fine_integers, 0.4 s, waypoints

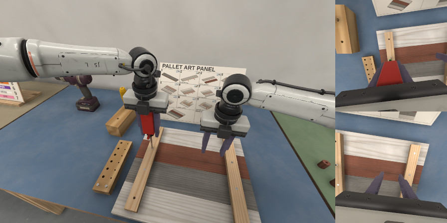R 438 -166 89, 0 0 -100, -21 -98 0, 54. L 485 64 138, 0 1 -100, -17 -99 -1, 42. Base. Head 0 40. Camera 152 0 515, 77 0 -64, 0 -100 0
43788,-16649,8897,-31232,3324,-72,5433,48534,6419,13760,-31232,2704,-27,4183,0,0,0,-10,6986

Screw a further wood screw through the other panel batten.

43941,-16645,8786,-31224,3328,-33,5433,46924,8176,15977,-31260,3153,-46,3191,2,-2,-1,-23,6987
